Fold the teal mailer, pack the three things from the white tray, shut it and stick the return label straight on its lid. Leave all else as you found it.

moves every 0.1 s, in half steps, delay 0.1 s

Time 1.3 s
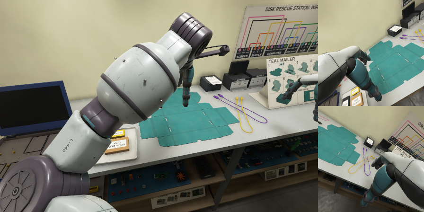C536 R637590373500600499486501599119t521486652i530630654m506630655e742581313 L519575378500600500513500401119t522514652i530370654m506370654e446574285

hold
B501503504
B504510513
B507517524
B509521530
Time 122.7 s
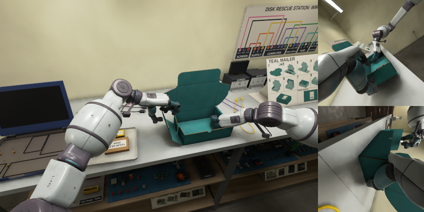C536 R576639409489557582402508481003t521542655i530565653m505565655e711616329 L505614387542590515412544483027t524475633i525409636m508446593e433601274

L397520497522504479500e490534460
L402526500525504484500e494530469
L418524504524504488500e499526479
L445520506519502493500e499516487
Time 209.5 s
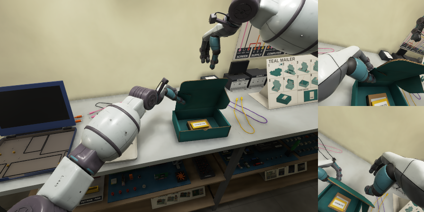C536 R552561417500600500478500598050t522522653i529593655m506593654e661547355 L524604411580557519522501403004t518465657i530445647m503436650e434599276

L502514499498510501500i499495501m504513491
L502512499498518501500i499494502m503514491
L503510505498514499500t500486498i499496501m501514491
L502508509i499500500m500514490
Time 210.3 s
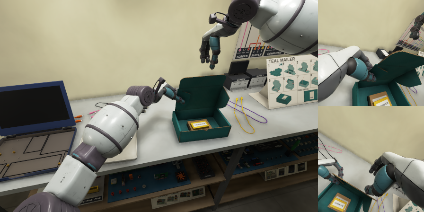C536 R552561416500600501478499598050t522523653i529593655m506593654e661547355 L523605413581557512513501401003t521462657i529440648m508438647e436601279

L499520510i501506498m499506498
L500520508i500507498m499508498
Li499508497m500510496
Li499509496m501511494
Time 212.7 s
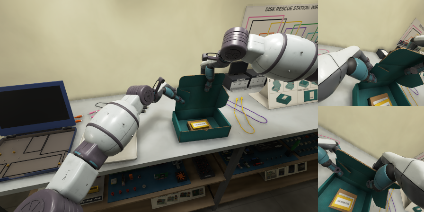C536 R553590414500600500486500599006t522542653i530567655m506569655e666562356 L523606415581557512514501401002t521466658i529445647m506442647e436601280

R499502502t500505500
R499504502t500506498i500494498m500498499 L502514501t499487498i500498500m500500499
R499510504t502517494i499485495m500494497 L501512496t500496500i500499500m500500499
R498518506t503528488i499478491m501490494e500500500 L501510490t500501500m500501500
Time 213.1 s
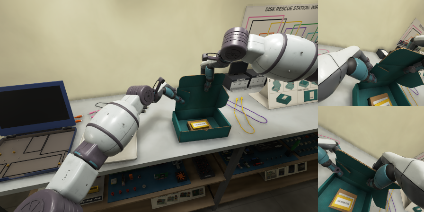C536 R553591414500600500486500599000t522546654i530566655m506566655e666562356 L523606415581557512514501401003t521466658i529444647m506441646e436601280

R500524508t504531486i498478490m501490494 L502504486m500501500
R499530510i500480491m501492496 L502502484498498499500t500502500i500502499
R501534513 L503500490t500501500i500501499m500501499
R498536514m500492496 L504498499t501502500i500501499m500500499
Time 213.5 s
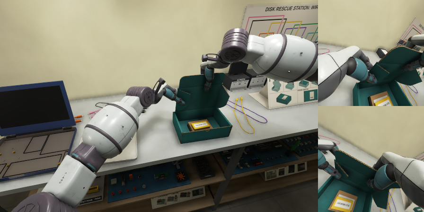C536 R553591415500600501486499599000t521545653i530561654m506564653e667561356 L523606412581557512514501401009t521468658i529440649m505438648e435600278

R497538518 L502490507500500494500t501501498i500492501m500492501
R497538520 L501478513502500486500t501501495i500481504m500486503
R496538522 L500472516501500482500t501504494i500474504m501480504
R496538522 L497474518501500480500t501500493i500478503m501482504
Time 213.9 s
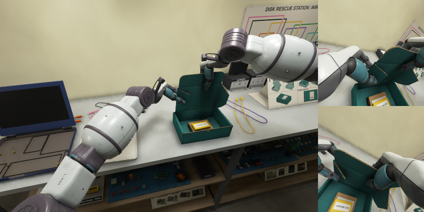C536 R553591417499600501486499599000t521544653i532560654m505563652e666562357 L524603412583554513515501401020t521470656i530431651m505430650e435601278

R498540522 L499476518503500480500t501498495i500490502m501491503
R499540520 L497476518503500482500t501495497i500499501m500498502
R499542520 L499476520501500482500t501495499i500503501m500502501
R499542520 L499478518501500482500t501495501i500503500m500503500
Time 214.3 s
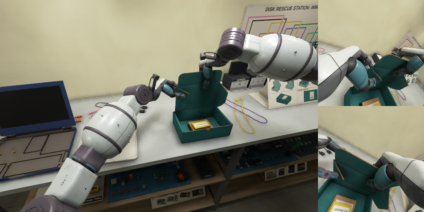C536 R552591420499600501486499599000t521545653i532561654m505563653e664562357 L524596414590542513515501401038t521471649i530411654m506414654e437604279

L500488515501500488500t501495502i500503500
L497500510i500503500
Lt502496502i500503500
hold
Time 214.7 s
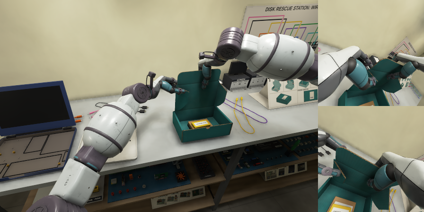C536 R551592422499600501486499599000t521545652i532561654m505564653e663562357 L524592416593534514514500401032t521468651i530415655m506416654e438607280

Lt502497501
Lt501498501
hold
hold
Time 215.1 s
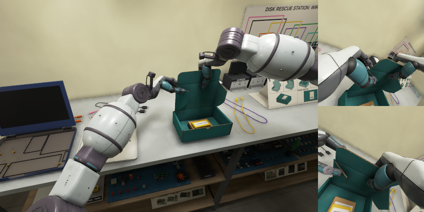C536 R551592422499600501486499599000t521545652i532561654m505564653e663562357 L524592416593534514514500401029t522466653i530416655m506417654e438607280

R502540501499498498500 L502504501500498500500
R504538495499496498500 L502504492500496500500t499500500i500504500m500504500
R505538491499496498500 L503504488i500505500
R503536490498496499500 L502504486498496499500t500501500i500505500m500504500e484486481
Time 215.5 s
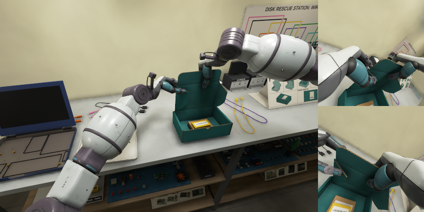C536 R552591420500600501485499599000t521545652i532561654m505563653e664562357 L524592414593534515516501401027t521466653i530418655m506418654e437606279

R502534492498494499500 L503504488498496499500i500505500m500505500
R502534492 L503504488500496500500i500505500
R502532492497496497500e509502498 L503504488500496500500i500505500m500505500
R502532492497496497500 L501504490500496500500i500505500m500505500
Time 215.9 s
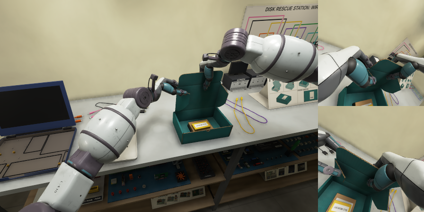C536 R552591418499600501482499598000t521545652i532561654m505563652e666563357 L525592410592534518519501402022t521467653i530425655m506424654e434604275

R501532496499496498500 L500502494i500505500m500505500
Li500505500m499500500
L500504506498500499500m500499500
Lt501486497i500507497m500505498
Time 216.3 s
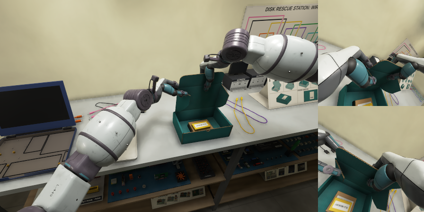C536 R553591416499600501480498598000t521545653i532561654m505563652e667562356 L525591409592534519520501402020t521468654i530429655m505426655e433603273

Lt502474492i500514493m501509496
Lt503466488i499520491m501512495
R500530506 L497504503t502476491i499519491m501511495
Lt502480493i500519492m500511496
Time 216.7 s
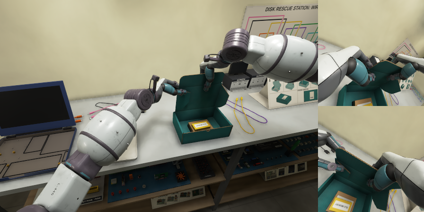C536 R553591416499600501480499598000t521545653i532561654m505562652e668562356 L525591409592534519520500402002t522454650i529433653m506430653e433603273

Li501520491m500511495
hold
Li497518492
L497512503
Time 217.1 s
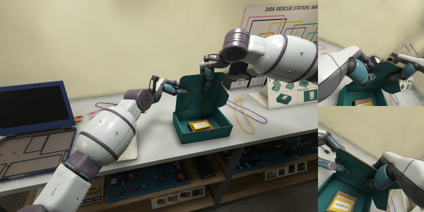C536 R553591416499600501480499598000t521544653i532561654m505562652e668562356 L525591409592534519520500402002t522455651i533434653m506430654e433603273

L497520503
L497526503
L498532506
hold
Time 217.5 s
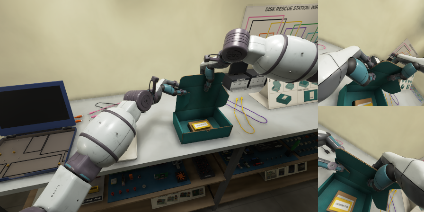C536 R553592416499600501480499598000t521544653i532561654m505562652e668562356 L525592409592533520520501402002t524455651i534435653m506431653e433604273

Lt501477490i495516492m501509496
hold
hold
hold
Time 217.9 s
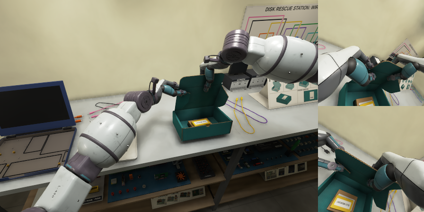C536 R553592416499600502480498598000t521544653i532561654m505562652e668562356 L525593409592533520520501402003t524455651i531435653m507430654e433604273

R498516506t502517495i498491496m501497499 L499524504
R499508504t500501500i500499500m500499500
R498502501t500499500i500501500m500501500
R498496499
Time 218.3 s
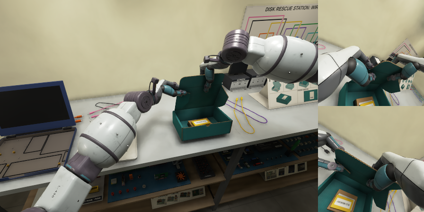C536 R553592416500600501480499598000t521543653i532562655m505563653e668562356 L525593409592533520520502402003t524456651i531435653m507430654e433604273

R499492498t500500499i500501499m500501499
R497482497t500500499m500501499
R484454491t500496499i500504499m500505499
R470422488t500492500i500514500m500512500e465452501
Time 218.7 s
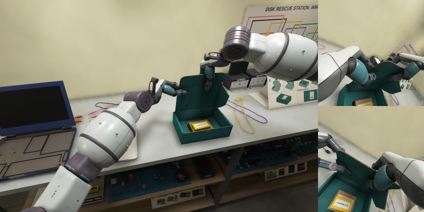C536 R552589414500600501480499598003t521542652i533565654m505566653e667561356 L525592409592533520520501402002t525456651i531435653m507432653e433604272

R463404484t500490501i500519500m500514501e457440499 Le502506501
R461404485t500489501i498517500m500515502e455442496
R453422506t500489501i497512500m500512502e440450498
R445444528t500489500i498509500m501511501
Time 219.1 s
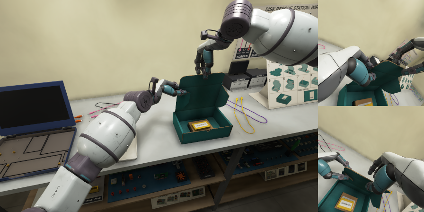C536 R545569411500600501480499598032t521531653i532584654m505582654e660551356 L525592409592533519520501402002t525456651i531435653m507431653e433605273

R436478553t500491500i499507500m501509500
R437506562t500495500
R458536547t500499500m500503500
R485548519t500502500
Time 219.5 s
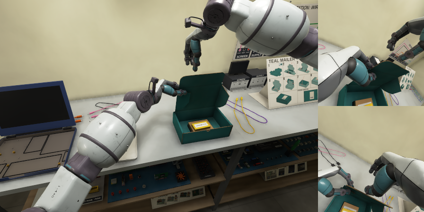C536 R533565420501600500480500598051t521521653i530593654m506593654e644546356 L525592409592533519520501402002t525456651i531435653m507431653e433605273

R502540492
R506520477e527504499
R506512471
R505514468
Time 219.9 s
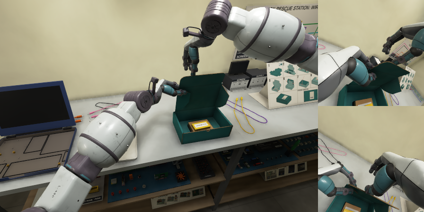C536 R533571417500600501480499598048t521524653i530593654m506593654e644549357 L525593409592533519520501402002t526456651i531435653m507432653e433605273

R506518471t500498500
R505522474t500496500
R504524478t500494501
R502522484t500492501
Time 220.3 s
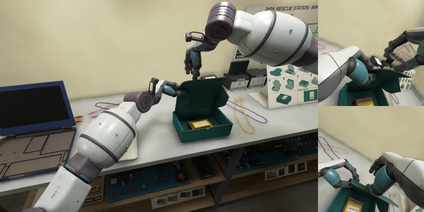C536 R534573410500600501480499598044t521528652i530593654m506593654e649551357 L525593409592533519520501402003t525457651i530436652m507432653e433605272

R500516492t500491501
Rt500490501
Rt500489501
Rt500488501
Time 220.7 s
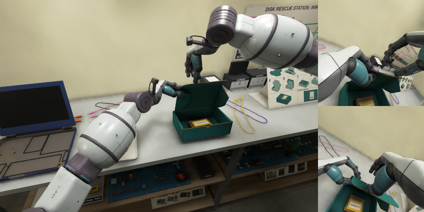C536 R535575408500600501480499598044t521528652i530593654m506593654e650552357 L525593409592533519520501402003t525458651i530437652m507432653e433605272

Rt501487501
R500510500t501487501
R501514496t500487501 L497520510
R502520492t500488501
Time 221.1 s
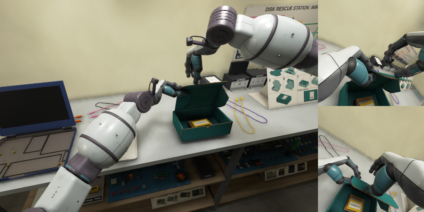C536 R535576408500600501480499598048t522524653i530593654m506593654e650552357 L525593409592533519520501402003t525458651i530437652m507432653e433605272

R503524490
R503530490 L498518508
R500532494e508508500
R499524498t499495500
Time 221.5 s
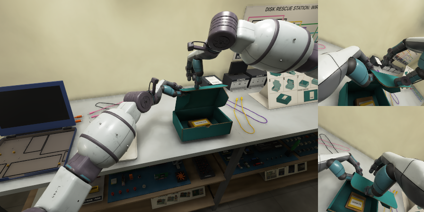C536 R536579405500600501480499598054t522519654i530593654m506593654e652554357 L525593409592534519520501402003t525458651i530437652m507432653e433605273

Rt499497500 L498518508
Rt499499500
hold
Rt499500500
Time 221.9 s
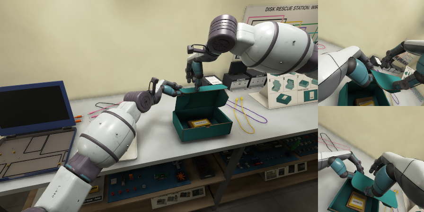C536 R536581405500600500480500598054t522518653i530593654m506593654e653554357 L525593409592534519520501402003t525458651i530437652m507432653e433605273

R501512504t499501500 Lt500485496i499508497m500504498
R501522504t499502500 L499518504t500499500i500501500m500501500
R500528506 L499522502497500503500t500501500i500499500m500499500
R500528506t499503500 L501526498496500505500
R501526504t500504500 L500518494498500508500t500500499i500499500m500498500
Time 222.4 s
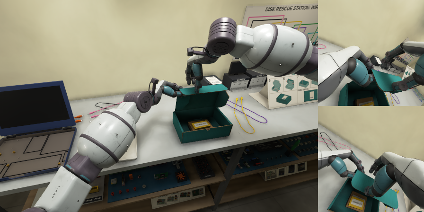C536 R536583405500600500480500598054t521518654i530593654m506593654e653556358 L525595409592534519520500402006t525460652i530436653m507431653e433605272

R501524502t500505500 L501514490497500510500i500499500e491480494
R499522502t500506500 L501512488497500512500t500503500i500496500m500495500e491480494
R499524502t500507500 L501516490497500510500t498508501i500485500m500488500
R499524504t500507500 L498514491497500510500t497514501i500481500m499483500
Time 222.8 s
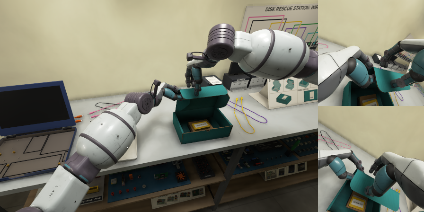C536 R536587405500600500480500598053t521519654i530593654m506593654e653558358 L525598407590540518520500402012t525462651i531432653m507427654e432602271

R500524506 L498510493497500510500t496518501i499477500m499482500
R501518504t501505499 L498500493497500510500t497519500i499485501
L498500493497500510500t497515500i500493501m500495500
L495498495499500510500t499507500i500499501
